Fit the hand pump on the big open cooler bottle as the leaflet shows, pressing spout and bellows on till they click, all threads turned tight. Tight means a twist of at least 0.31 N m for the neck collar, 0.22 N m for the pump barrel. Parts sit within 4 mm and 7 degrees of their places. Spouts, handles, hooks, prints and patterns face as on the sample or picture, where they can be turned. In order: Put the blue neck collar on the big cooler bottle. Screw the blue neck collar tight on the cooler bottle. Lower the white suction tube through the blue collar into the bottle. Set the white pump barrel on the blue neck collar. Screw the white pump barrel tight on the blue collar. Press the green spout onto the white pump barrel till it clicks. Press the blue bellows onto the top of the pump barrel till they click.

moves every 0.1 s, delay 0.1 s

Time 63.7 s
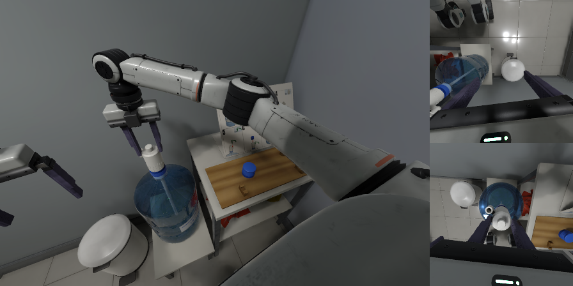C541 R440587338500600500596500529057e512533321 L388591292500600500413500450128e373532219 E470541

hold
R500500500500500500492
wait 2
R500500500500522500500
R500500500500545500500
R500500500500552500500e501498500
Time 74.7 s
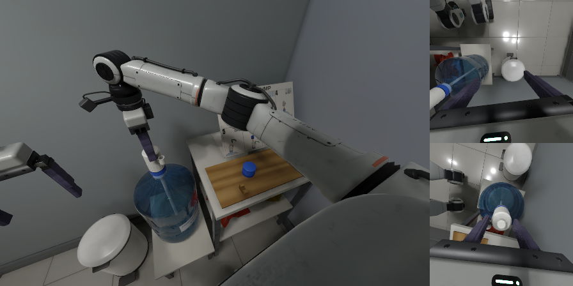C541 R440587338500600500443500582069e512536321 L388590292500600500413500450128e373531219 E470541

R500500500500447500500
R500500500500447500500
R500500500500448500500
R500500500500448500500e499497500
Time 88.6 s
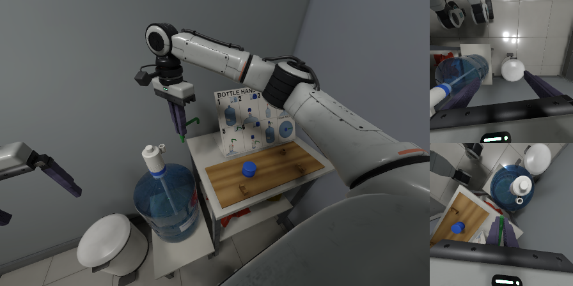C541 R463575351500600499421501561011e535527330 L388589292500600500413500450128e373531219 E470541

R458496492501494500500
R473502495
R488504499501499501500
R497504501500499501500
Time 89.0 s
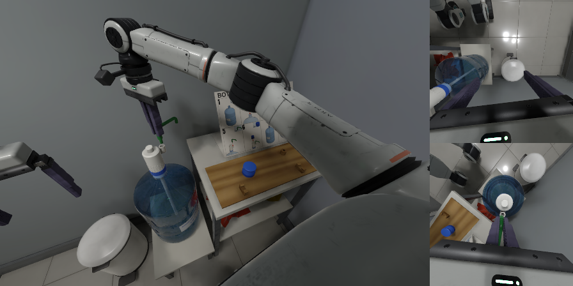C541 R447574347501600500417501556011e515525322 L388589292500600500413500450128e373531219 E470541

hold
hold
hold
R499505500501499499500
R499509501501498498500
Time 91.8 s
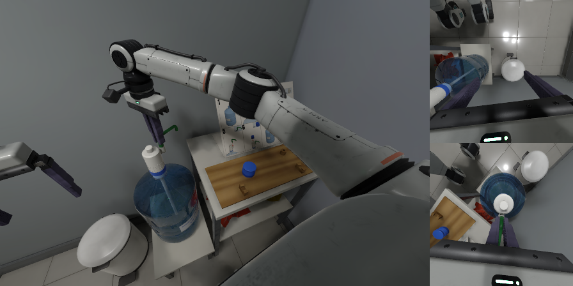C542 R446583348501600501416500554011e516529323 L388589292500600500413500450128e373531218 E470541

hold
hold
hold
R501501501
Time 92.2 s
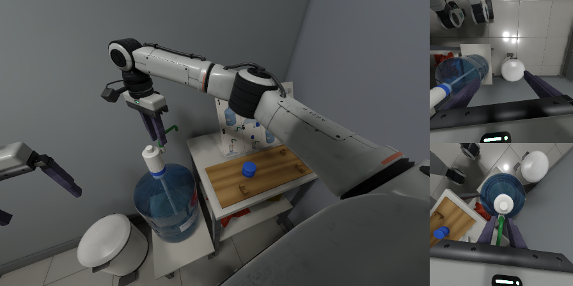C541 R446583348501600501416501554034e515529323 L388590292500600500413500450128e373531219 E470541

hold
hold
hold
R500491500500500500535
R500480500
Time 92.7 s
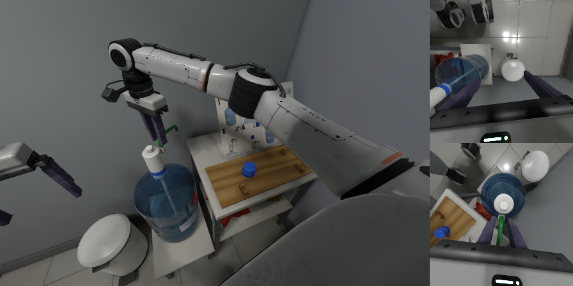C541 R446583348502600501416501554034e515529323 L388590292500600500413500450128e373531219 E470541

R503465500
R509457499
R527469498e526484510
R545488499e552489519
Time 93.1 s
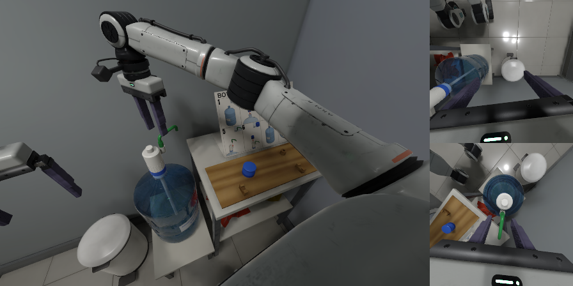C541 R448569348502600501416501554066e515522322 L388590292500600500413500450128e373531219 E470541

R555510499499500500500e563502521
R555524497e563514517
R554530497499500500500
R554531497
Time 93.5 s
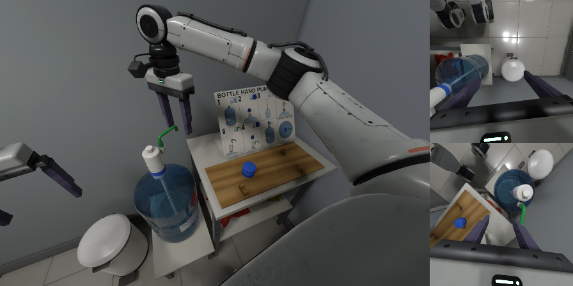C541 R469571347501600502416500554069e540522330 L388590292500600500413500450128e373531219 E470541

R554531497
R554531497
R554530497499500500500
R553530497
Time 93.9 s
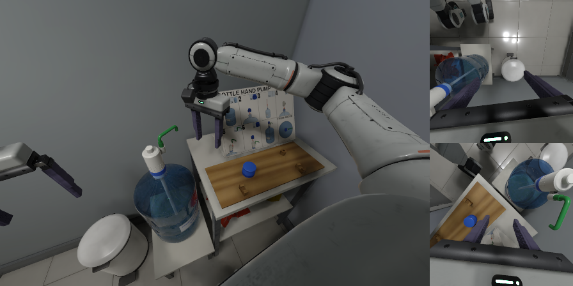C541 R493584346500600502416500554069e565531330 L388590292500600500413500450128e373531219 E470541

R553530497
R553529498e548508478
R549528498499500500500
R543526498
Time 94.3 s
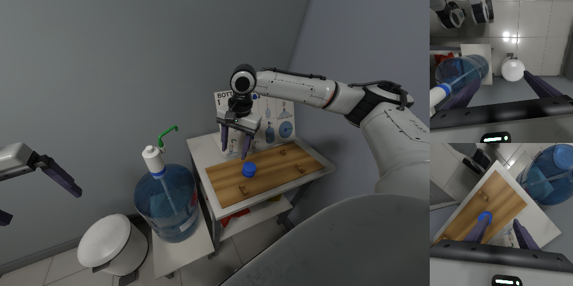C541 R517597345500600501416499554069e588537322 L388590292500600500413500450128e373531219 E470541

R531522498
R519517499
R509511500
R503505500
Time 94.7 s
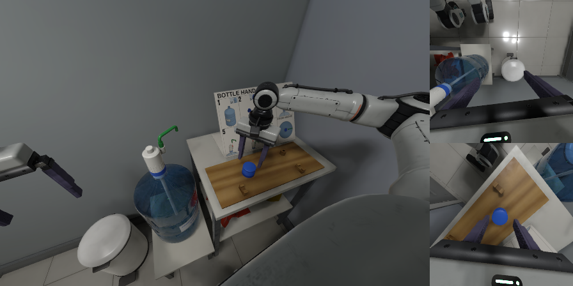C541 R531607344499600500416499554069e600539314 L388590292500600500413500450128e373531219 E470541

hold
hold
R500508500
R501516500
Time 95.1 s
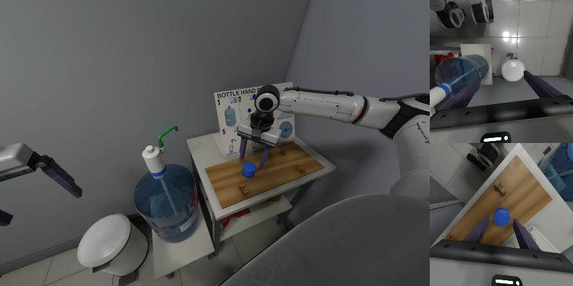C541 R532609344500600500416500554069e601540314 L388590292500600500413500450128e373531219 E470541

R501523500
R501527500
R501524500
R500516500
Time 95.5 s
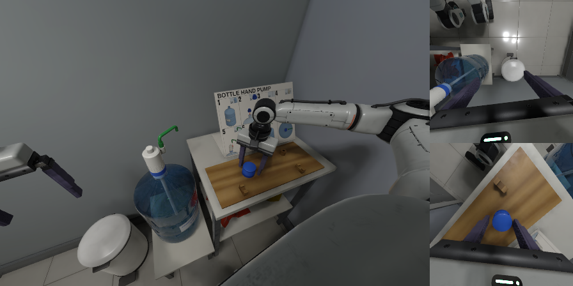C541 R532619344500600500416500554069e600542314 L388590292500600500413500450128e373531219 E470541

R500508500
hold
hold
R500499500500500500476
hold
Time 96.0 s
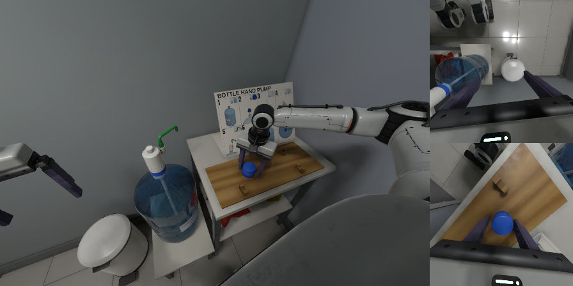C541 R532622344500600500416500554069e600543314 L388590292500600500413500450128e373531219 E470541

hold
hold
hold
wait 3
R498490500500500500490
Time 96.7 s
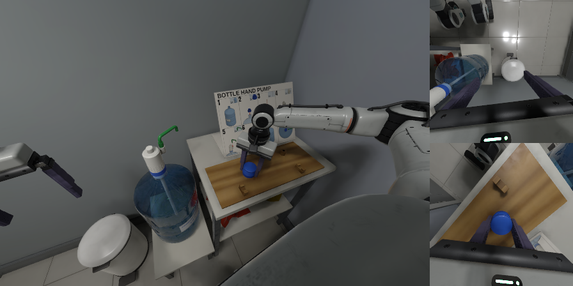C541 R532622344500600500416500554053e600543314 L388590292500600500413500450128e373531219 E470541

R494480500
R480471499
R465466498
R454465497
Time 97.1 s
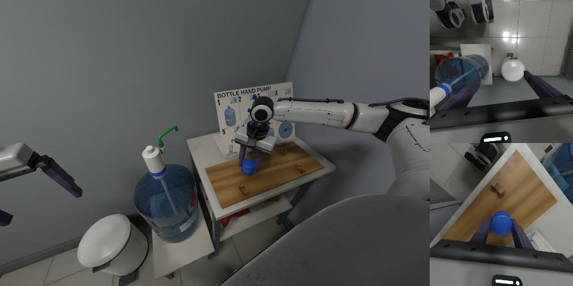C541 R528615344500600500416499554052e598542316 L388590292500600500413500450128e372531219 E470541

R448466497
R446467497e451489524
R445467496e450487520
R445468496e448485515
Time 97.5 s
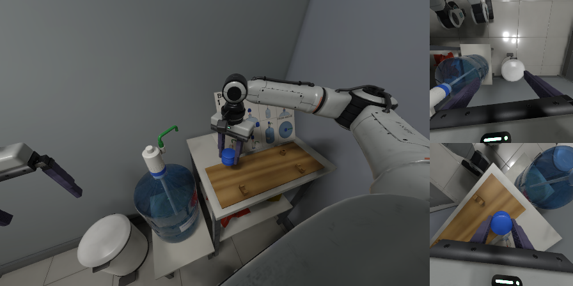C541 R506599342500600500416500554052e579539326 L388590292500600500413500450128e373531219 E470541

R445468497
R446468497
R446468497
R446468497
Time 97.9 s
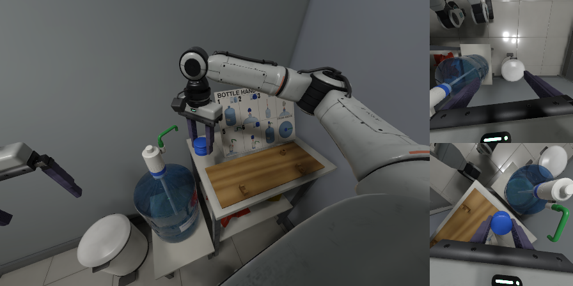C541 R482584341501600500416501554052e555532332 L388590292500600500413500450128e373531219 E470541

R445467497
R445468496
R445474497
R450493498e450488477
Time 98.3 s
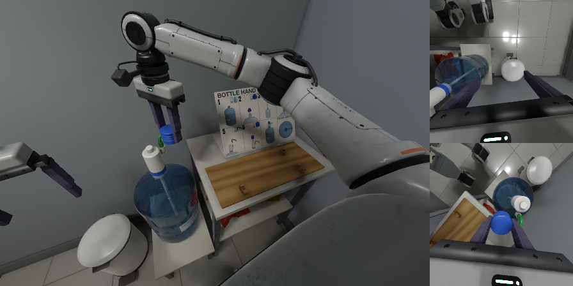C541 R458570339501600499416501554052e529523327 L388590292500600500413500450128e373531219 E470541

R459513498
R476523500
R491524501
R498517502
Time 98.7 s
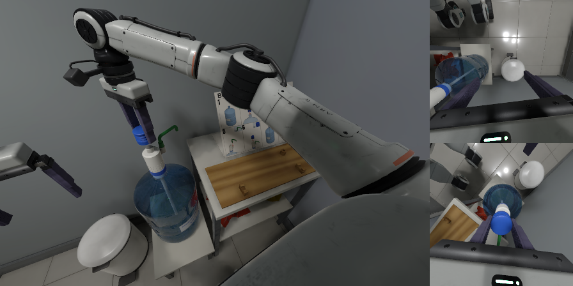C541 R441572338501600500416501554052e511522319 L388590292500600500413500450128e373531219 E470541

R500508501
hold
hold
hold
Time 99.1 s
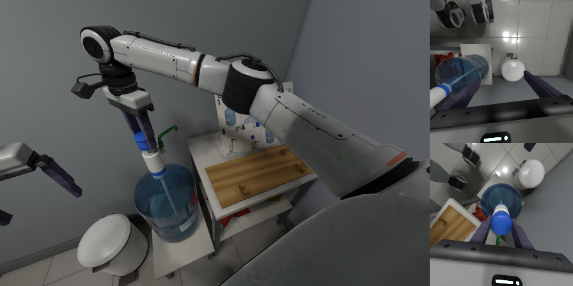C541 R440577338500600500416500554052e511525320 L388590292500600500413500450128e373531219 E470541

R500505501
R501510501
R501513501
R500512500
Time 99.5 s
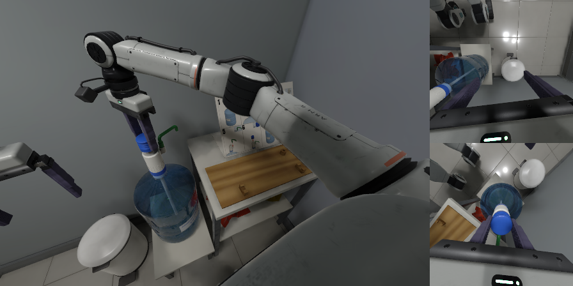C541 R440580338500600500416500554052e512526321 L388590292500600500413500450128e373531219 E470541

R500511500
R500510500500501500500
R500512500
R500516500
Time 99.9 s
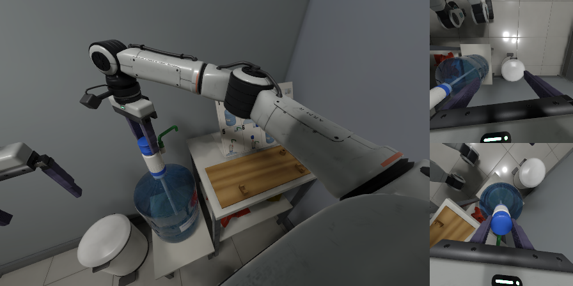C541 R440583339500600501416499554052e512528322 L388590292500600500413500450128e372531219 E470541

R500520500
R500523500
R500523500
hold
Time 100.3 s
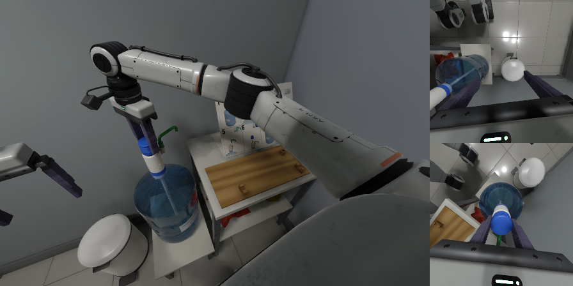C541 R440583339499600501416499555052e512529322 L388590292500600500413500450128e372531219 E470541

hold
R500516500
R500508500
R500503500
R500499500
R500498500
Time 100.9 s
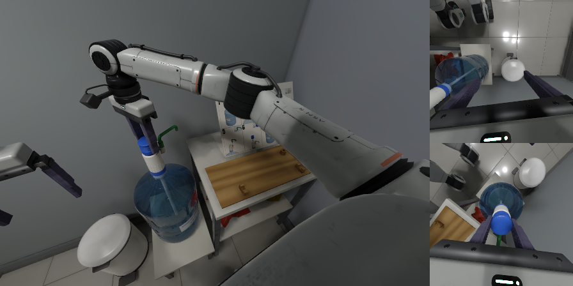C541 R440583339500600500416500555052e512528321 L388590292500600500413500450128e373531219 E470541

hold
hold
R500498500500501500517
hold
hold
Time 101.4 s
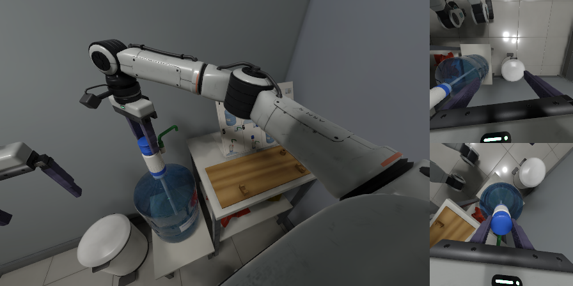C541 R440583338500600500417500555052e512528321 L388589292500600500413500450128e373531219 E470541

hold
hold
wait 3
R500492500
R500483500e498487497
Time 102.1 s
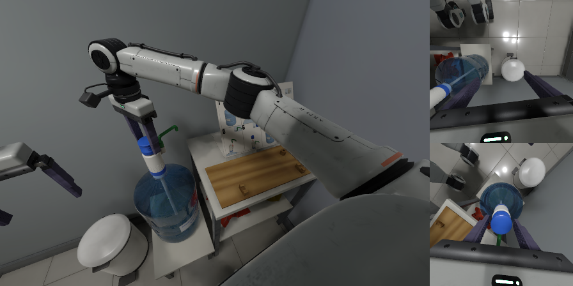C541 R440582339500600500417500555069e512528321 L388590292500600500413500450128e373531219 E470541

R501472499
R504465499
R517468497
R532476495e533486514
